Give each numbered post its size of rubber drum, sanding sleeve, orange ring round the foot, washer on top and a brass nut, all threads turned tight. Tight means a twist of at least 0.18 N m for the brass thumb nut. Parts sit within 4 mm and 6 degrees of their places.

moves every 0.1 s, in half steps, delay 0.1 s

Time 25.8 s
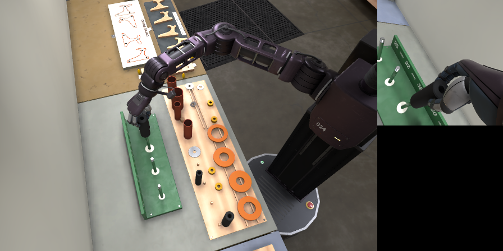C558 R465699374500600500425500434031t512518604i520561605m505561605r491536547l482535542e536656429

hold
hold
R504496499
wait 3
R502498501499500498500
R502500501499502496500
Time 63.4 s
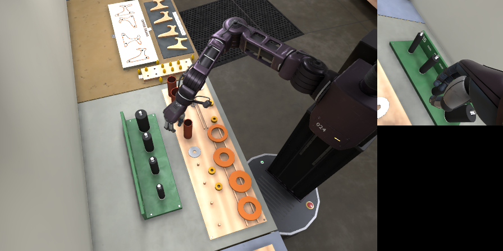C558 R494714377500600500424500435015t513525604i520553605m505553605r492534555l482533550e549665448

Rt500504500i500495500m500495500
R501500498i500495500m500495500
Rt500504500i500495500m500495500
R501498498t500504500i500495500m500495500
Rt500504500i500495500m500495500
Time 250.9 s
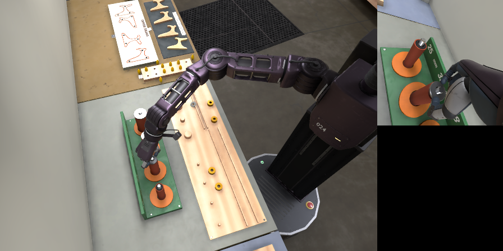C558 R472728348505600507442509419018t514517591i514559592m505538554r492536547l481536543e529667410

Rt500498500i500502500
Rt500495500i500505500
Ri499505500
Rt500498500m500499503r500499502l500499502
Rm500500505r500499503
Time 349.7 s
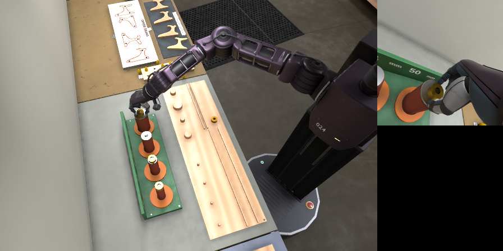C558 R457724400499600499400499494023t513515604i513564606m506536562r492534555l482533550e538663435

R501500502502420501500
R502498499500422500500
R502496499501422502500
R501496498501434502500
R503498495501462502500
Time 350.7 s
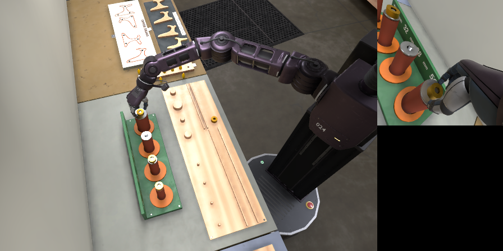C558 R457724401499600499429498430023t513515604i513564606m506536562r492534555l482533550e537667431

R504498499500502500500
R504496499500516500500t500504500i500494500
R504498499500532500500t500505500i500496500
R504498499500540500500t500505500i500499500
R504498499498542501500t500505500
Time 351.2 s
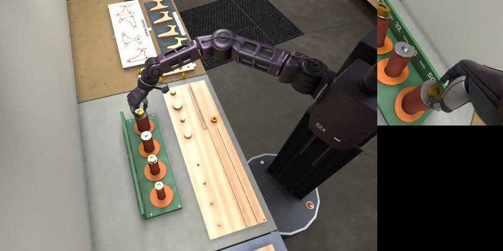C558 R457724400499600499417499444015t513520605i513560606m506536562r492534555l482533550e538666434

R502498499498542501500t501508498i501489497
R502498499500542500500t503523492i504472490m500500498r500500498l500500498
R501498498500542500500t505536482i507461479m500500497
R504498499500542500500t505532486i505467484r500500498l501500498
R504498499498542501500t506524491i503475490m500500497r500500498l501501498
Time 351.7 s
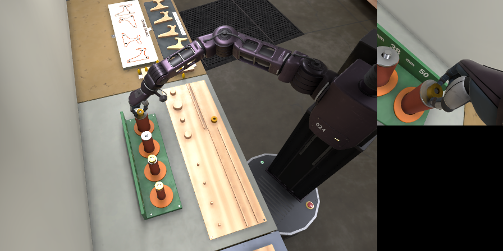C558 R457724400498600499403498477011t509523604i514556605m506536559r492534553l482533548e539664436

R504498499498544501500t508519494i502480493m500500497r500500498
R504498501500544500500t510523492i503476491r500500498l500500498
R502496501500542500500t512527489i503472488m500500497r500500498l500500498
R504496499500530500500t513531486i500469484r500500498
R504496493498520499500t512534483i494466480m500500498r500500498l500500498
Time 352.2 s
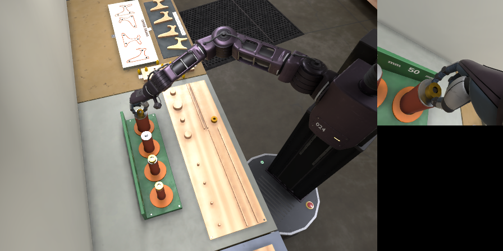C558 R457724401498600499401498511010t506524603i519556606m506536555r492534550l482534545e538664433

R504498499499516498500t516537480i502462477m500501498r500500498
R504496499500514500500t518538478r500501498l500501498
R503496497500514500500
R503496497500516500500t518538478m500501499
R503496497500516500500e494494485
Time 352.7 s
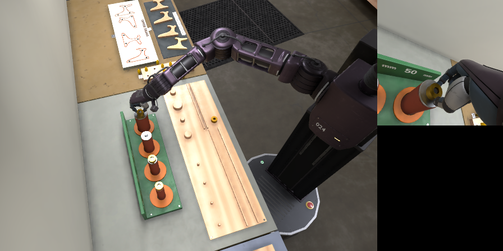C558 R457724401498600499403498524009t505525603i514555605m506538553r492535548l482535543e537664432

R504498499500494500500t519537478i507463478r499501499
hold
Rt520538477
R501498498500502500500
hold
Rt513523491i503477491
Rt501502500i500498500
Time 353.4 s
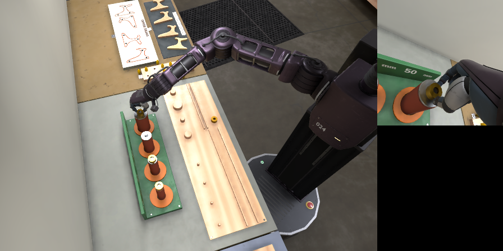C558 R457724401498600499402498521009t506525603i514555605m506538553r491536547l482535543e537663432

Rt500498500i499502500
Rt499496500i497504500
Rt502489500i498509500m500499502r500500501l500500501
Rt506489501i498510500m500499505l500499503
Rt506493501i498505500m500498506r500498505
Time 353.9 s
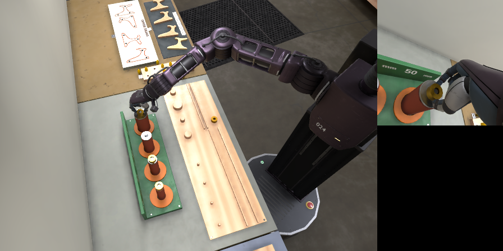C558 R457724401498600499402498522020t506517603i514562606m506538554r491536548l482535543e537663432

Rt505499501i499500500m500499506r500499503l500499504
Rm500500505r500498504
R504498499i500498500r500498503l500500502
Rt501501500r500499503
Rm500500501l501500501
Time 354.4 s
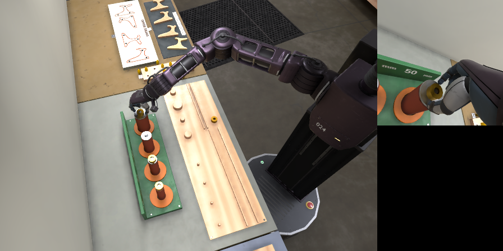C558 R457724401498600499402498522024t512514605i513564606m506537561r491533553l481534548e537663432

hold
R502496499t500499500i500502500r500501501l500500501
R502478499l500500501
R504460499
R521456500500494500500r500500501
R541468505500488500500
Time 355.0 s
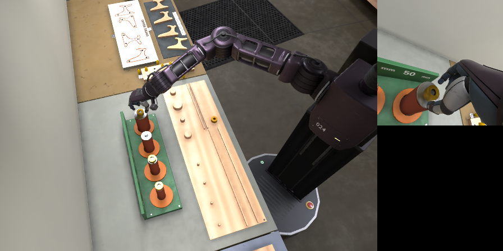C558 R457719401498600499402498522025t512513605i513566606m506537562r491534555l482534549e538662434

R568492511502476499500
R592514515502468499500
R604530515499462498500
R607538517499460498500
R604542515499460498500
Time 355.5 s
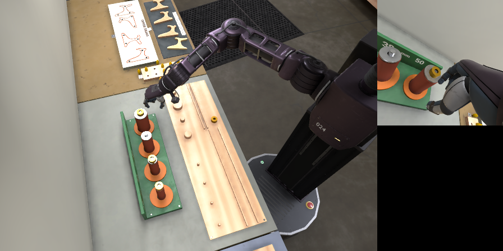C558 R477720404498600499400498497025t512513605i513566606m506537562r491534556l482533549e553667452

R602544514501460498500
R602544514501460498500e578520552
R602544514499460498500
R604544513499460498500
R602546514501460498500
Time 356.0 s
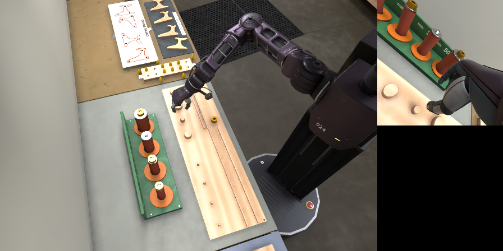C558 R503731408499600499407499463025t512513605i513566606m506537562r491534556l482533549e573671465

R602546514501460498500
R600546515499460498500e561484522
R594544514499462498500e551482516
R585542513500466500500e536478510
R562536507502476499500
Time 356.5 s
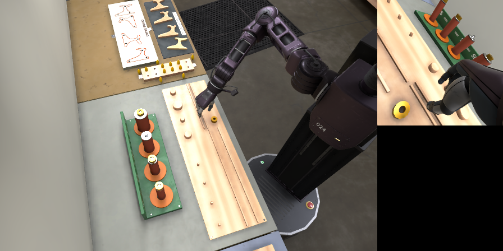C558 R529743412499600500425499433025t512513605i513566606m506537562r491534556l482533549e587667470

R540528503501486498500
R521516500
hold
R501500498500500500500
hold
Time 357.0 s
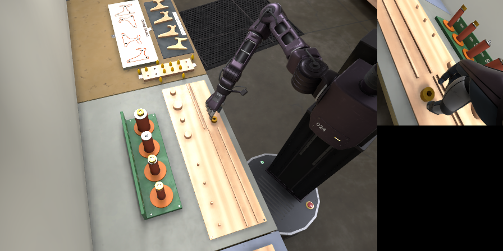C558 R536747413500600500432500427025t512513605i513566606m506537562r491534556l482533549e589666470

hold
hold
hold
R499502496
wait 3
R499510496
R500522494
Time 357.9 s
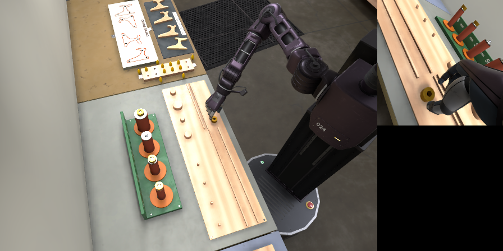C558 R536748413500600500432500427025t512513605i513566606m506537562r491534556l482533549e588666470

R500526494
R501526496t500505500i500494500l501499501
R499524498
R499520498t500505500i500494500
Rt500505500i500494500
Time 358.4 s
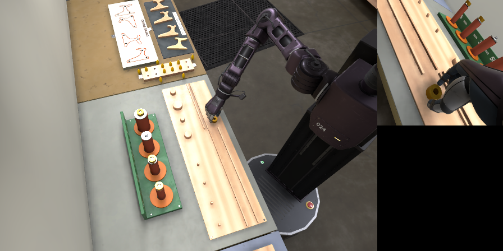C558 R536755412500600500432500427018t512517605i513560606m506537562r492534556l482533550e587671470

R501504498t500505500i500494500
Ri500498500
Ri500495499
Rt501508498i501490497m500500499r500500498l500500498
Rt501514496i502484495m500500497
Rt502515496i503483495r500500497
R496490495t502516495m500500497l501500498
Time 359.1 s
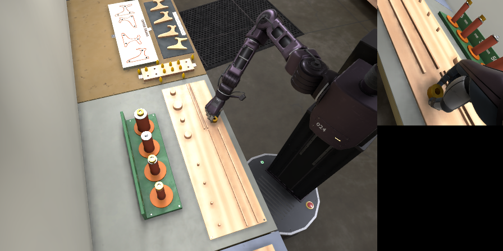C558 R536755412500600500432500427013t512521605i513556605m506537560r492533554l482533549e587672470

R491474492m500500497r500500498
R472458481t501516496r500500498l501500498
R442450465m500500497r500500498l500500498
R419448451e429484477
R407448446m500500497r500500498l500500498e428492473
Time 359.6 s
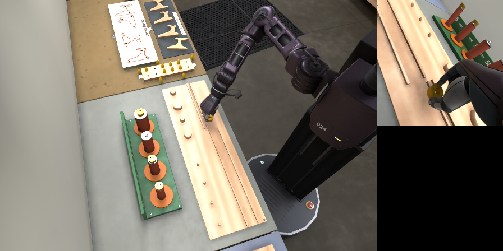C558 R525746407500600500432500427013t512521604i514556605m506537556r492533551l482533546e577667467

R407448446e428500467
R407446446e429500462
R409448445t502516496i501484495m500501499r500501498l500501499e429502458
R407448446
R407450446
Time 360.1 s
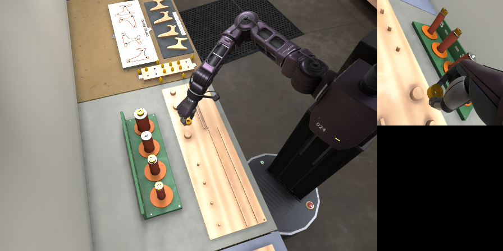C558 R501733393501600500432500427013t512521604i512556605m506537553r492534549l482534544e559667457

R405446446
R408448448
R407450446
R412456447
R415462450498500501500e444488423
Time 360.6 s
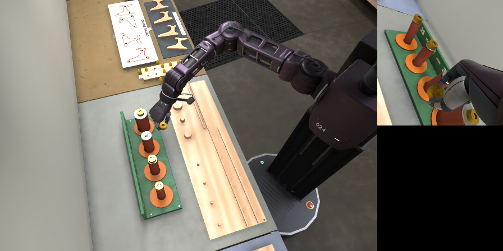C558 R477720380501600500432500427014t512521604i512556605m506538553r492534548l482534544e542666440

R430474460e456490429
R452490472e470496448
R475500486e485502471
Re495502489
R500500500
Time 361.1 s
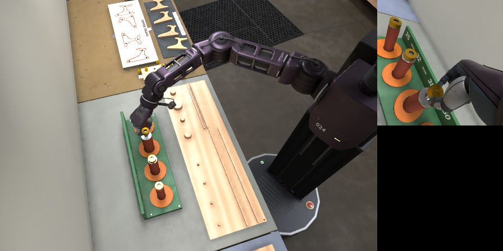C558 R465717374501600499432500427014t512521604i512556605m506538553r492534548l482534544e535665428

R504498499501500502500
hold
hold
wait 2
R504498501
R505496503
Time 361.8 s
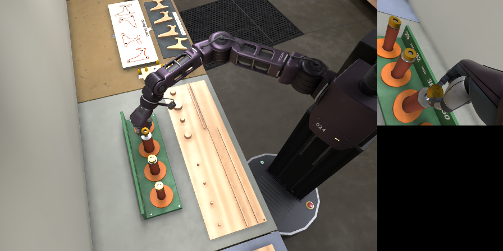C558 R465717374500600499432500427014t512521604i512556605m506538553r492534548l482534544e535665428

hold
hold
hold
R502510499
R502520501499500502500
R502520501
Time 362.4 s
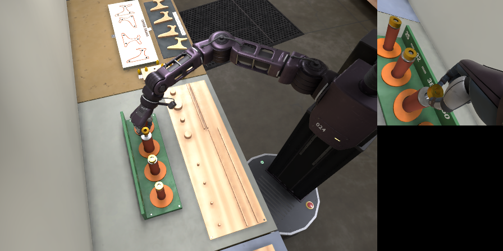C558 R465719374500600499432499427014t512521604i512556605m506538553r492534548l482534544e535665428

R502512501
R504506499
R504506499
hold
hold
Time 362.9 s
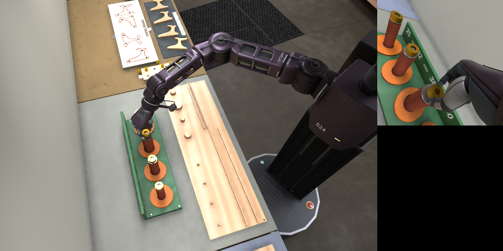C558 R465722374499600499432498427013t512521604i512557605m506538553r492534548l482534544e535666428

hold
hold
R504498501t500507498i501491498
R507498508t500499500i500499500
R511498538t500498500i500502500
R516498568t500495500i500503499
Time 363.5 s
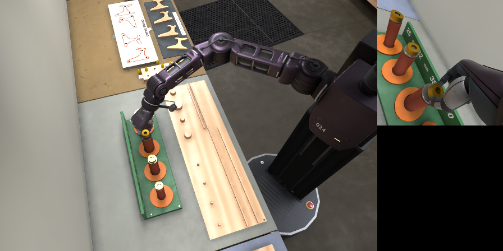C558 R465722376499600498432498427017t513521604i512564606m506538553r492534548l482534544e536666430

R524500562t500493500i501501499m500499502r500500502l500500501
R533498528i502495499m500500505r500500503l500500503
R533496478m500499506l500499502
R525498443m500499506r500501504l501498503
R510498433m500500504r500500503
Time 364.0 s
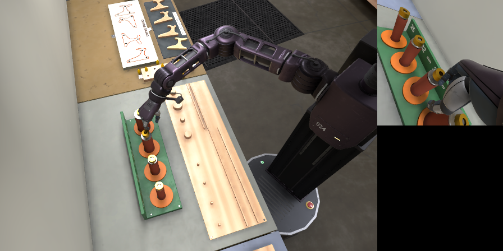C558 R472722381499600499432498427019t512515604i513556604m506536559r492534552l482533546e540666437

R493500440i500510502r500501503l501499502
R477502478i499513502m499500502r500500502l500500501
R470502519i499509501
R480500554i500501500m500500501l500501501
R492498567i499497500
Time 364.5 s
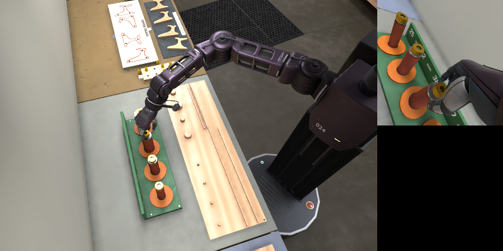C558 R467722378499600498432498426027t512515604i513573606m505536562r492534555l482532549e537667432

R511500551i499490500
R527500521i501486500l500500501
R533498476i501494499l500500501
R527498444i500499500
R512498434i500504500
